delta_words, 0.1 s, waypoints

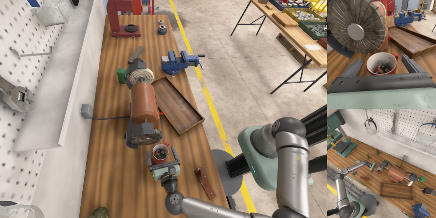R 34 707 227, -23 28 93, 97 2 24, 110. Camera 802, 6 83 56, 100 -7 0

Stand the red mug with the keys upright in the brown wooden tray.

R right 2 down 22 tipnear 12 cw 9 tipright 2
